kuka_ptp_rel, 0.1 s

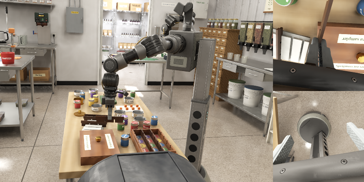R joints 161 57 -140 144 -73 31 -166, 319 -379 383, 0 0 -100, -48 -88 0, 110. L joints 31 95 -62 78 -60 10 104, 260 746 116, 0 0 -100, -44 90 0, 4. Torso joints 816. Base. Camera -357 1881 625, 37 -89 -26, -92 -40 6

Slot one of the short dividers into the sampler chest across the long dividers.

R: PTP_REL {A1 0.13, A2 -0.03, A3 0.05, A4 0.04, A5 -0.01, A6 0.14, A7 0.06}
L: PTP_REL {A1 0.34, A2 2.54, A3 -5.28, A4 1.50, A5 5.13, A6 1.88, A7 1.12}
L: GRIP(0.0)
